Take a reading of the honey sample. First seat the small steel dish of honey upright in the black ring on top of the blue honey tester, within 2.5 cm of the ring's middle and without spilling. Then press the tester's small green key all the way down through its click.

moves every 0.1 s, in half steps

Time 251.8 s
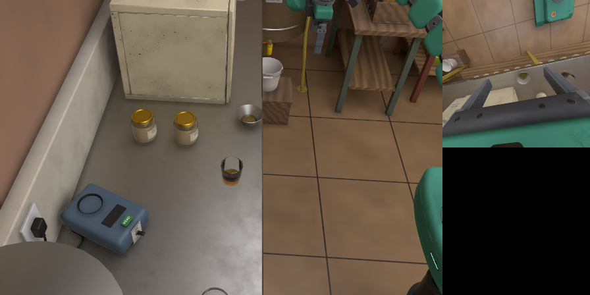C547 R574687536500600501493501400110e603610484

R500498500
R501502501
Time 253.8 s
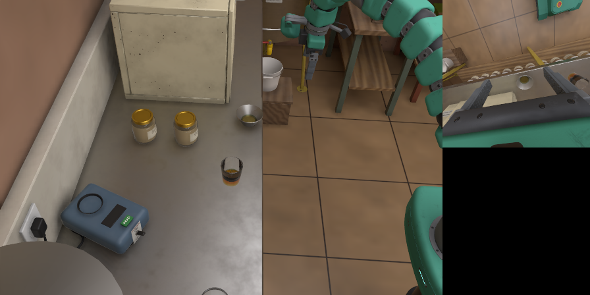C547 R570710535494600504490503401110e604630483

R460538488509514529500
R460540488512516532500
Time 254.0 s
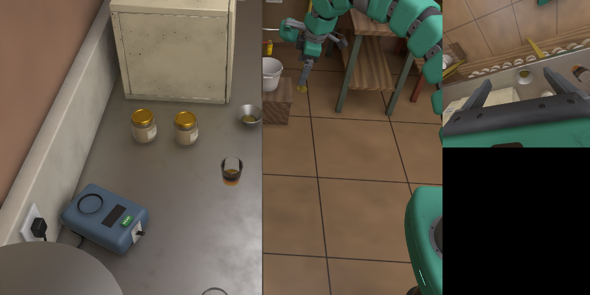C547 R566715534483598507484505401110e607630482

R461534489513516533500
R463528491513516533500
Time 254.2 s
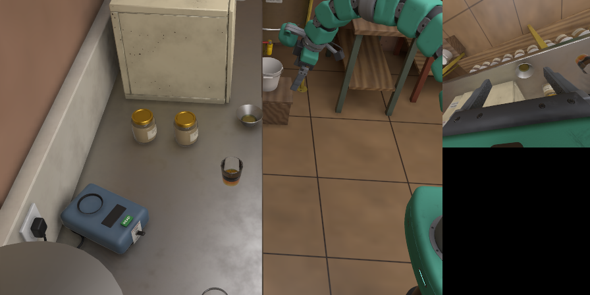C547 R562718533473595513478507403110e611630480

R466528493510516533500
R467528492510516533500
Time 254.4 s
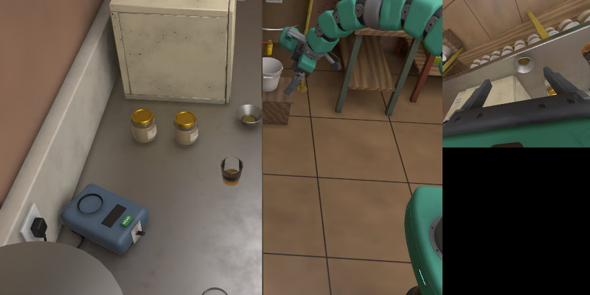C547 R558721533463591519471508405110e614631479

R468526493510516533500
R469524496513516533500
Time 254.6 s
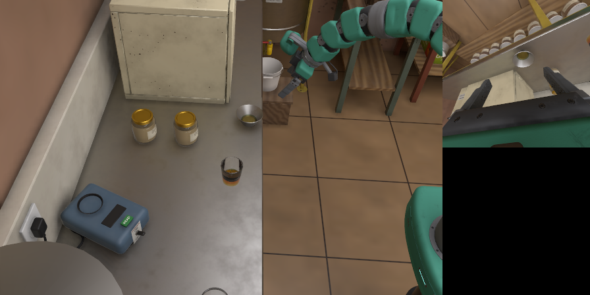C547 R555724532454586525465508407110e617633479

R467526495512514532500
R467528495512514532500
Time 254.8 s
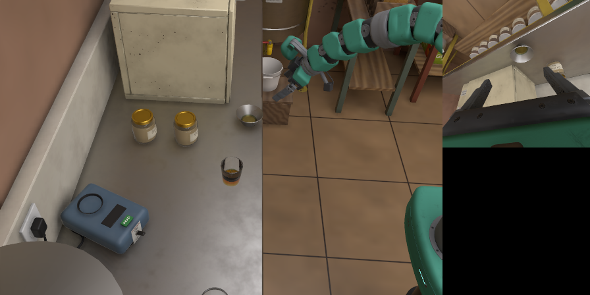C547 R551727532447579531459508409110e620637479

R469528496512516535500
R469528496512516535500
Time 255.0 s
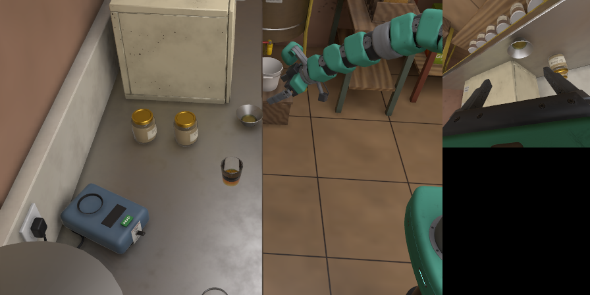C547 R548730532440571537453506412110e623642480

R467528498512516532500
R463534499512516532500
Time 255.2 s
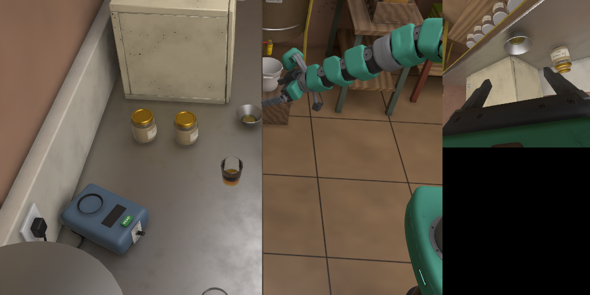C547 R546732532436564542449505414110e626650481

R460540499512516532500
R459550504510514528500e501614501
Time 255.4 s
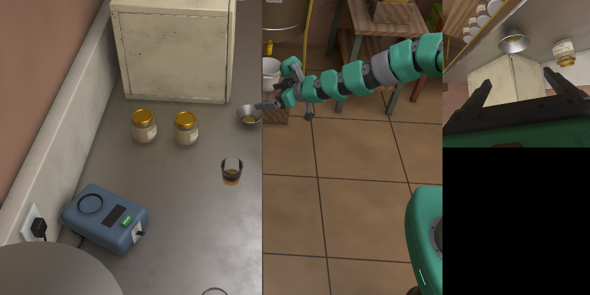C547 R541737532432555548443502418110e629662482

R459558504507510519500e470590500
R465552506e455560503
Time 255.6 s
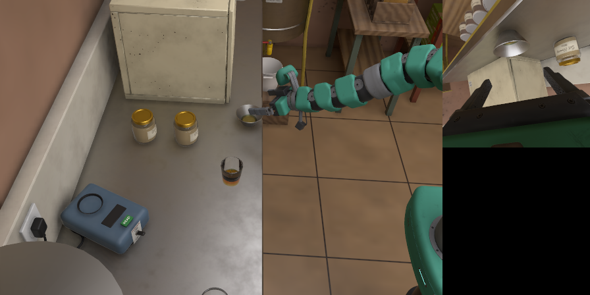C547 R536744533430548552440500420110e626671482

R478538507502502504500e461530505
R489522506e471512506
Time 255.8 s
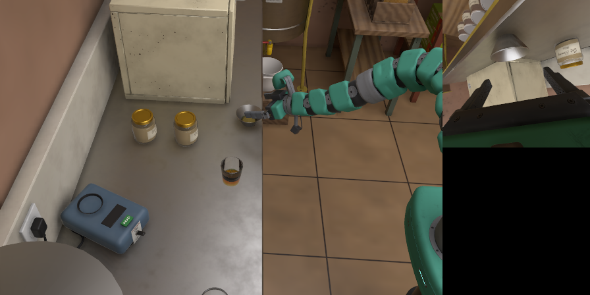C547 R534748534429547553440499420110e622675482

hold
hold
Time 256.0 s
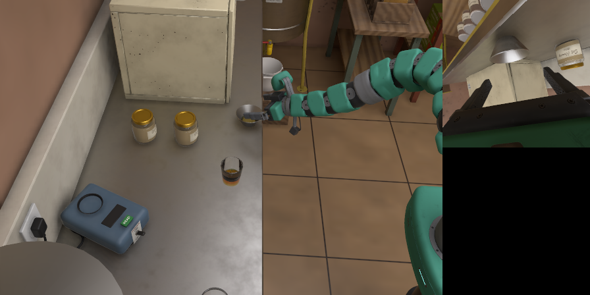C547 R534748534429547553440500420110e620675482

hold
hold
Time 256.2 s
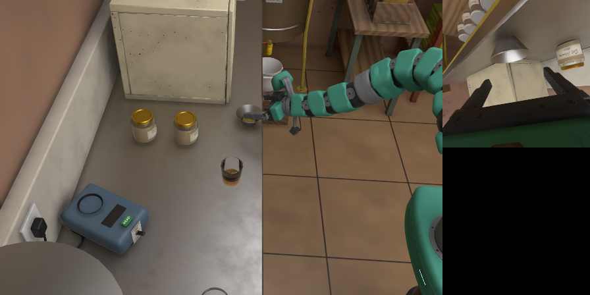C547 R534748534430547553440500420110e620675482

hold
hold
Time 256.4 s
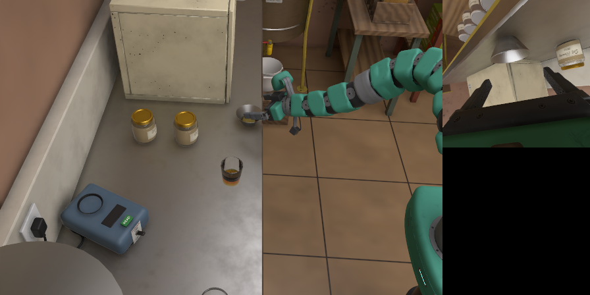C547 R534748534430547553440500420110e620675482

R500496500
hold
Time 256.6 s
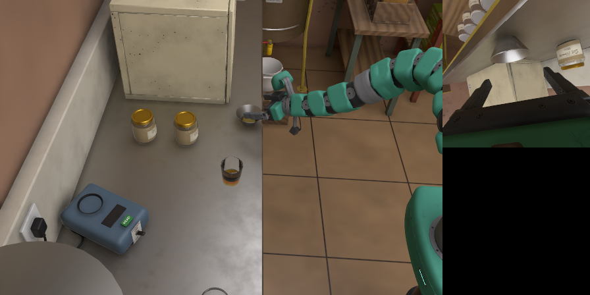C547 R534748534430547553440500420110e620675482

hold
R503496500
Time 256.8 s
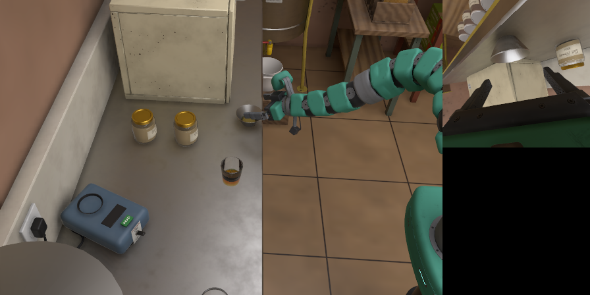C547 R534748534430547553440500420110e620675482

hold
R500502503
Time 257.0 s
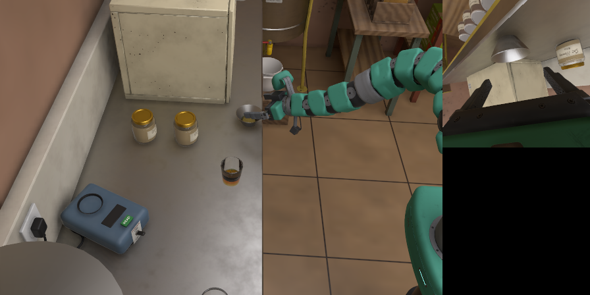C547 R534748534430547553440500420110e621675482

R494520510e479514505
R488538519e457522512
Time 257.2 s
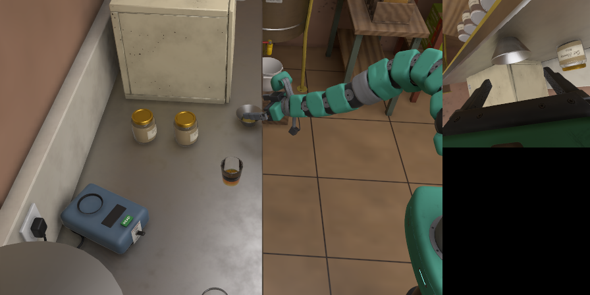C547 R533751535429547553440500420110e619676483

R482552524e439520518
R476552521
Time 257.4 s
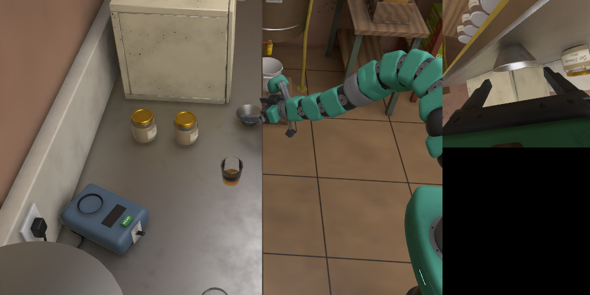C547 R531756538429547553440500420110e613678485

R478542515
R486524509
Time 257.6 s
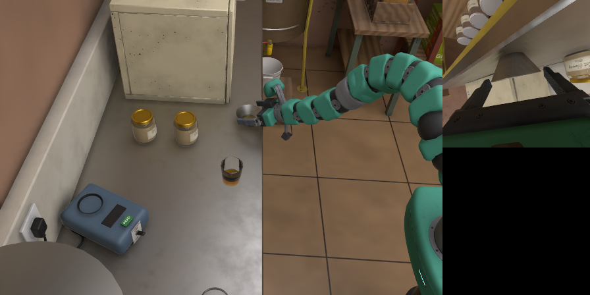C547 R528760539429547552440499420110e607681486

R493510505
hold
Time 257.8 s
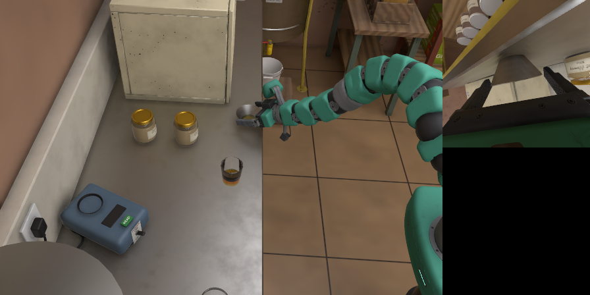C547 R528762540429547553440500420110e605682486

hold
hold
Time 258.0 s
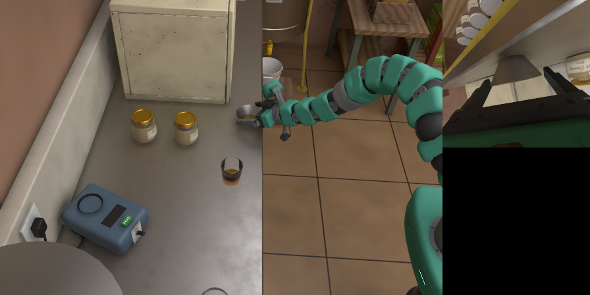C547 R528761540429547553440500420110e605682485

R503498500500500500460
R503498500500500500460
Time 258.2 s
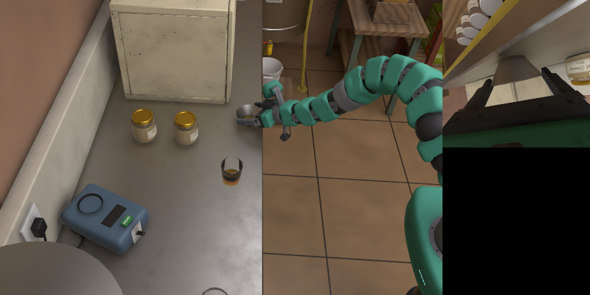C547 R528762540429547553440500420102e605682485

R501496501500500500460
R500496500500500500490
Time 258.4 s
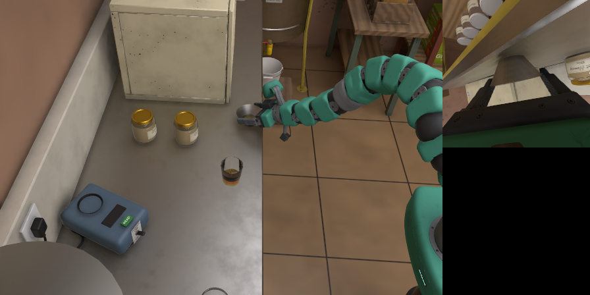C547 R528761540429547553440500420095e605682486

R500498500500500500490
R501498499500500500490
